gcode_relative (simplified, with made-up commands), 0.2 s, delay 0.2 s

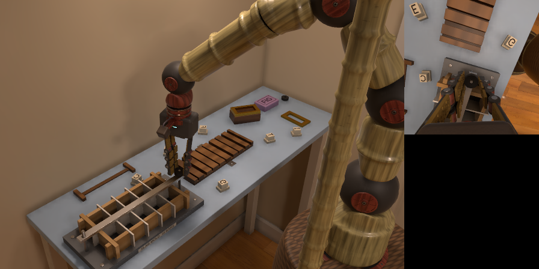R 406 304 101, 0 0 -100, -76 -64 0, 28. Camera -440 662 834, 74 -37 -56, -44 -90 2

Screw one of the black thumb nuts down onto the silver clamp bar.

G91 G1 X0.8 Y0.4 Z-0.1 A0.0 B0.0 C-25.6 S0.1
